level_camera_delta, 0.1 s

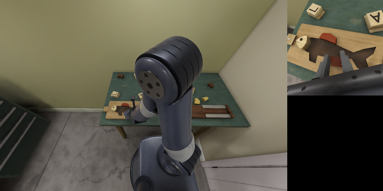R -93 626 328, -31 78 54, 87 0 50, 27. Base. Camera 673, 0 81 58, 100 0 0

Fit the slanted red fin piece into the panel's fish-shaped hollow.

R500500500500500500487
